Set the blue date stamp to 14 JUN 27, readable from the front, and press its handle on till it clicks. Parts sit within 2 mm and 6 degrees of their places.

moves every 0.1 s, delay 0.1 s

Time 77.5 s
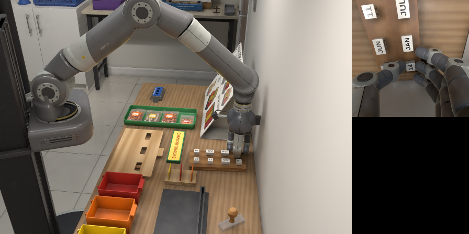C531 R554695520500600500522500597016t500480675i530517678m500519678r470517678e474568521

R500489500500499500500
R499482500
R496477499500498500500
R480477498500493500500
R463481498500489500500
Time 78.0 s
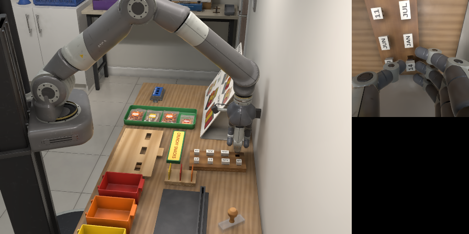C531 R554687520500600500520500598016t500480675i530517678m500519678r470517678e471564521

R451489503501487500500
R447496508501487500500
R448500516500487501500
R451500523500487501500
R455500530500486501500
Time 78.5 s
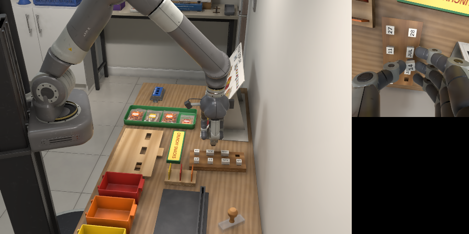C531 R529682523501600501497499600016t500480675i530517678m500519678r470517678e453549519

R458500534500486501500
R462500539500487501500
R466500543501487501500
R470500545501486501500
R473500546500486501500
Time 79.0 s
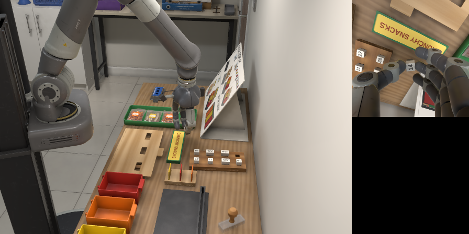C531 R506682543500600501471499596016t500480675i530517678m500519678r470517678e440541524

R475500548500487501500
R477500550501487501500e496500517
R480500551501487501500
R483500552501487501500
R484500552501487501500
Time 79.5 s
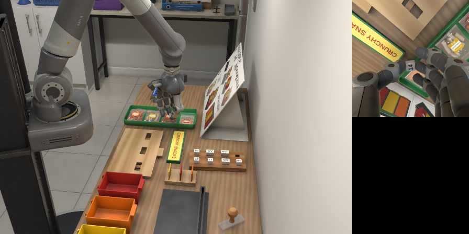C531 R493682570499600501448498585016t500480675i530517678m500519678r470517678e437540533

R486500553501486501500
R486500553501486501500
R488500553501486500500
R489500553501487500500
R490500554501487500500
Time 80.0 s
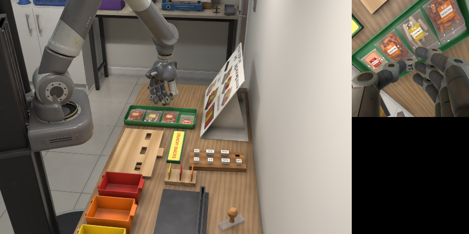C531 R485682599497600501427497569016t500480675i530517678m500519678r470517678e440545544

R491500554501486500500
R492499554501486500500
R493499554501487501500t500501500
R493500554500487501500
R494502554500487500500
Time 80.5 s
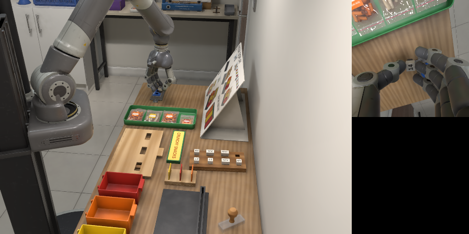C531 R480682629496600501412496548016t500480675i530517678m500519678r470517678e447554558

R494505552501487500500m500497499
R496511542501489500500
R498516531501491500500
R499516517501494500500
R500512506501497500500
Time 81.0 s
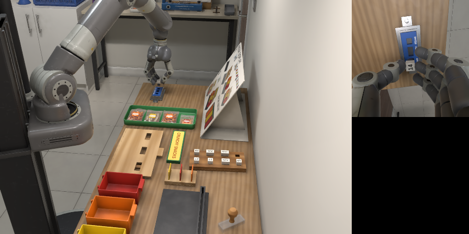C531 R478686654495600500404495527016t500479676i530517678m500518678r470517678e451568574

R501506500
hold
R500500499501500499500
hold
hold
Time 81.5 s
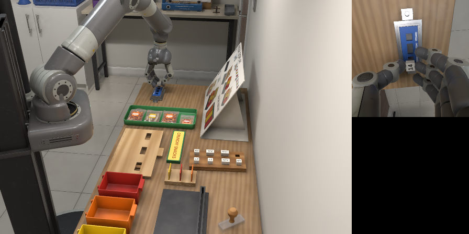C531 R478690655495600500403495524016t500479676i530517678m500518678r470517678e452570575

R499502500
R498504500
R498504500e497501503
R500503500
R500503500
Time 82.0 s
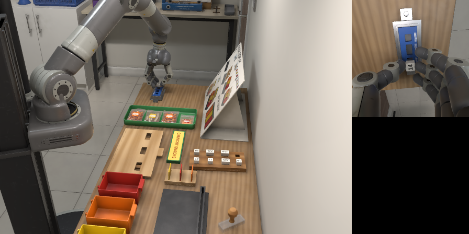C531 R477691655496600501403496524016t500479676i530517678m500518678r470517678e451570576

R500503500
hold
R499501500
hold
R500500500
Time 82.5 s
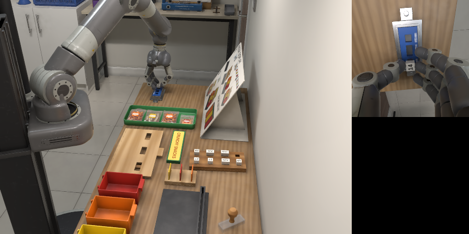C531 R477692655496600501403496524016t500479676i530517678m500518678r470517678e451571576

hold
R500502500
R500504500
R500504500
R500503500
hold
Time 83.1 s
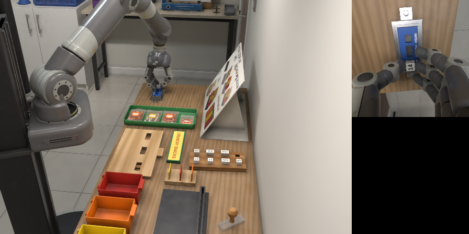C531 R477694656496600501403495524016t500479676i530517678m500518678r470517678e452571577

hold
hold
Rt500501500m500498500
Rt500501500m500499500
Rt500498500i500502500m500502500r500502500
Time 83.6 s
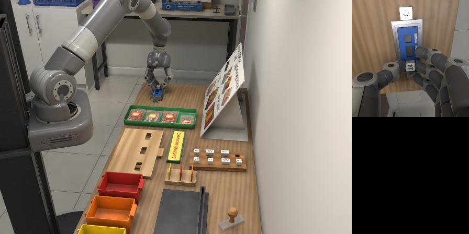C531 R477694656496600501403495524016t500479676i530517678m500518678r470517678e452572577

Rt500497500i500503500m500503500r500503500
hold
Ri500503500r500503500
hold
Ri500502500r500502500
R500497499
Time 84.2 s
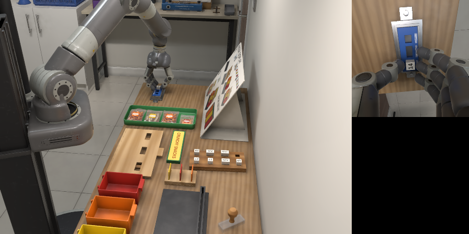C531 R477694656496600501403495524022t500476676i530521678m500521678r470521678e452571577

R500494499
R500487497500501500500
R500479493500503500500
R500477480500506500500
R500484462499509500500
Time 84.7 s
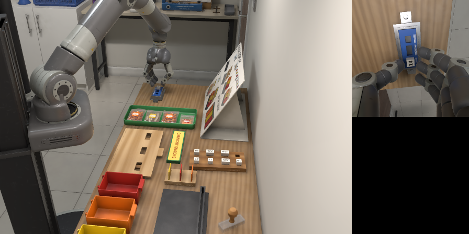C531 R477687653496600501404496527022t500476676i530521678m500521678r470521678e450568574

R501492449499511500500
R503497445500512500500
R504499445500512500500
R506499446499511500500
R507500446499511500500
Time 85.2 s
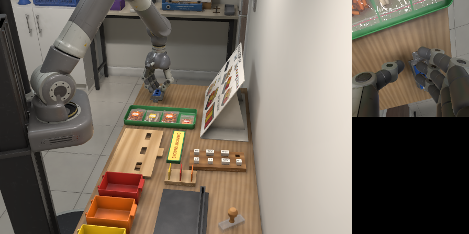C531 R478684625497600502412496547022t500476676i530522678m500521678r470521678e446553558

R509500446499512500500
R511500446499512500500
R513500447499512500500
R514500448499512500500
R516500448499512500500
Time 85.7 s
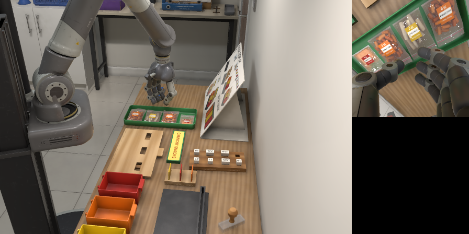C531 R484684596498600502425497566022t500476676i530522678m500521678r470522678e441545543

R518500449499511500500
R520500450499511500500
R522500450499512500500
R523500451499512500500
R525500452499512500500e504500489
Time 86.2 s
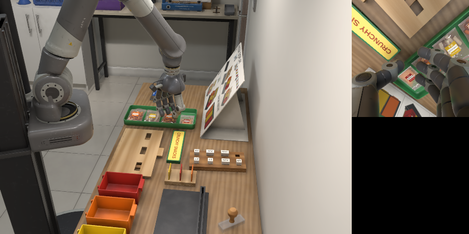C531 R495684568499600502441498581022t500476676i530522678m500521678r470522678e439542532

R527500453499512500500
R529500454499512499500
R530500454499512499500
R532499456499511499500
R533500457499511500500
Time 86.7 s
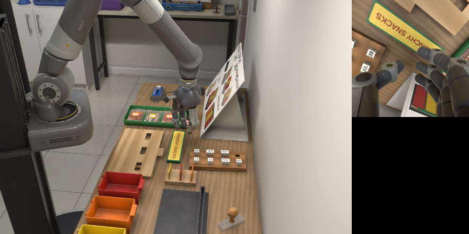C531 R511684542499600501461499592022t500476676i530522678m500521678r470522678e444543525

R534500458500512500500
R536500459500512499500
R538500460499512499500
R538500461499512500500
R536502466499511500500
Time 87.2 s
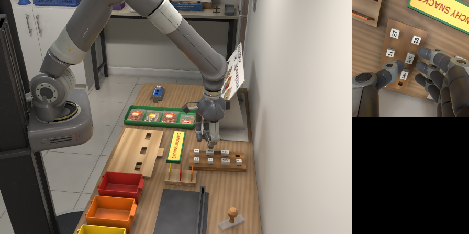C531 R530684519499600501483499599022t500476676i530522678m500521678r470522678e454550517

R531505471499509499500
R521507481499506499500
R510509491499504499500
R503508497
R501504500
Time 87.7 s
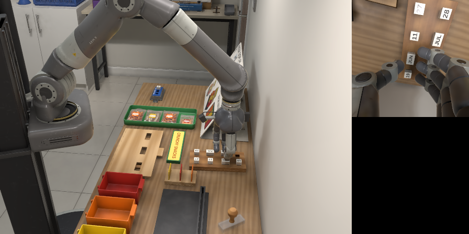C531 R542687508499600500496500600022t500476676i530522678m500521678r470521678e464558513

hold
hold
hold
R500506501
R500512501
R500514500
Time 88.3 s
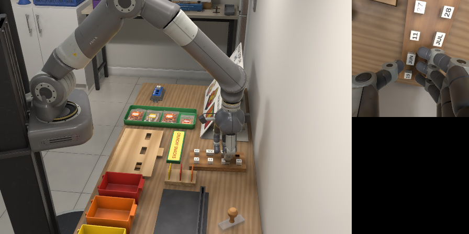C531 R542689508500600500496500600022t500476676i530522678m500521678r470521678e465559514

R500512500
R500509500
R500506500
R500503500
hold
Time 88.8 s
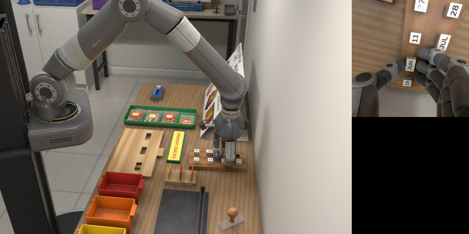C531 R543695508500600500496500600022t500476676i530522678m500521678r470521678e468561513

hold
Rt500504500i500496500m500495500r500496500
Rt500505500m500494500
R500500499i500496500r500496500
Rt500501499i500499500m500499499r500499500
Rt500502499m500498499
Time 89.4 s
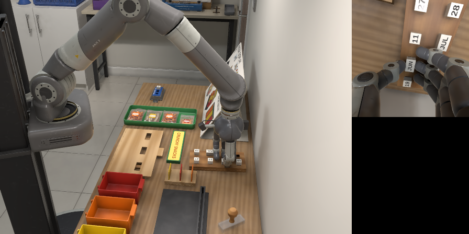C531 R542695508500600500496500600016t500479676i530518678m500518679r470518678e468561513

R500498500t500503499i500499500m500496499r500499500
R500495500m500496499
R500492500
R500490500
R499483500500499500500
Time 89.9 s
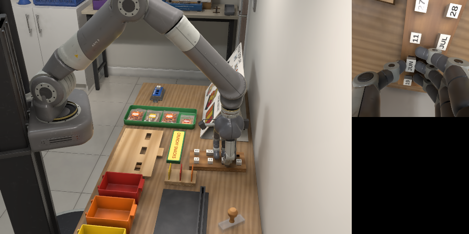C531 R542693508500600500496500600015t500480676i530517678m500518679r470517678e467560513

R496477503501497500500
R484477512501493500500
R472482523500489500500
R467489534500487500500
R466496540500487501500e479484516
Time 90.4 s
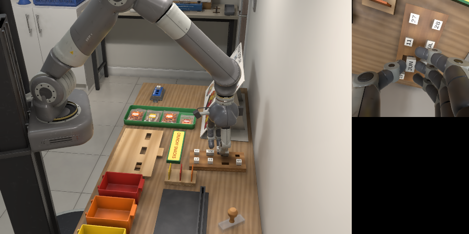C531 R536683513501600500486500599015t500480676i530517678m500518679r470517678e458552514

R469500543500487501500
R472500545501486501500
R473499546501486501500
R474500547501486501500
R476500548500486501500
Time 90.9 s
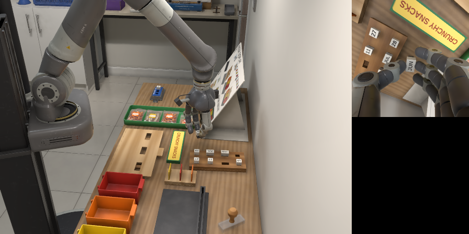C531 R519682537500600501461499592015t500480676i530517678m500518679r470517678e448545522

R477500548500486500500
R478500549501487500500
R479500549501487501500
R480500549501486501500
R480500549501486501500
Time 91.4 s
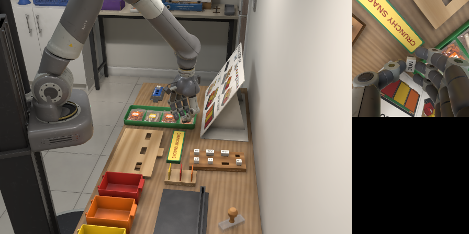C531 R507682564499600501438499579015t500480676i530517678m500518679r470517678e444544530

R480500550501486501500
R481500550501486500500
R482500550501487500500
R482500550501487501500
R482500550501486500500
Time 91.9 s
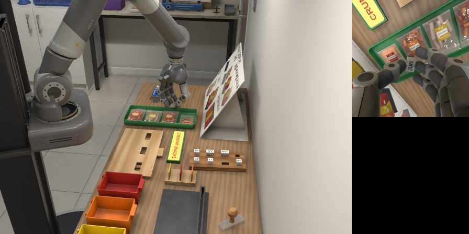C531 R496682591498600502420497559015t500480676i530517678m500518679r470517678e445546539

R482500550500486500500
R482499551500486500500e503511526
R483500551501486500500e503512527
R483500551501487501500
R484500550501487501500
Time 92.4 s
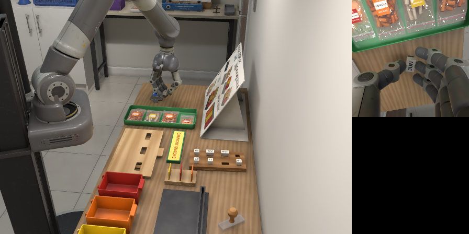C531 R486682620497600501407497536015t500480676i530517678m500518679r470517678e447552552

R484502550501486500500
R485505549501486500500
R487510540501488500500
R491516529501491500500
R496516515501494500500
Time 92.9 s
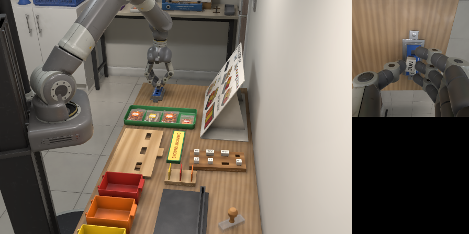C531 R478684646495600501401495511015t500480676i530517678m500518679r470517678e450562567

R499512505
R500506500
R500502499
hold
hold
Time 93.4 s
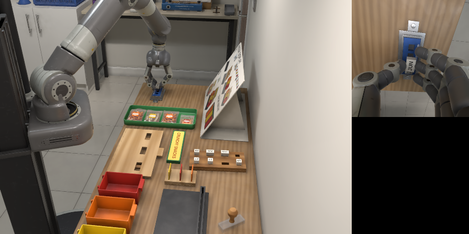C531 R476690650495600501400495506015t500480676i530517678m500518679r470517678e452566571

hold
R499501499500499500500
R499503499
R500504500
R500503500
R500503500
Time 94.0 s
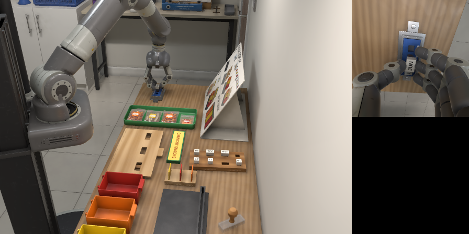C531 R476691650495600501400495505015t500480676i530517678m500518679r470517678e452567571

R500504500
hold
hold
hold
R500502499
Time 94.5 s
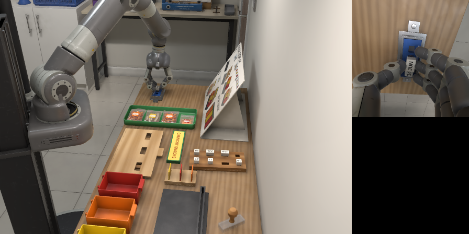C531 R476692650495600501400495505015t500480676i530517678m500518679r470517678e453568572

R500504500
R500505500
R500504500
hold
hold
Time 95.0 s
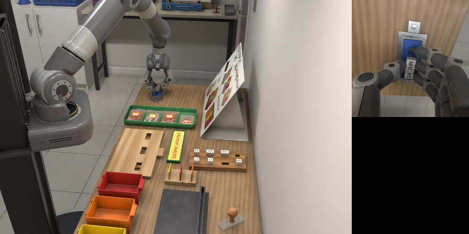C531 R476694650495600501400495505015t500480676i530517678m500518679r470517678e453568572

hold
Rt500501500m500498499
Rt500499500m500499500
R500499500t500498500i500502500m500502500r500502500
Rt500497500i500503500m500503500r500503500
Rt500497500i500504500m500503500r500504500
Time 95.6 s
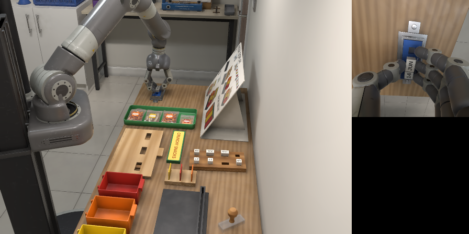C531 R476694650495600501400495505017t500479676i530517678m500519679r470517678e453568572

Rt500498500m500503500
Ri500502500r500502500
Rm500501499
R500498500i500501500m500500499r500501500
R500494499
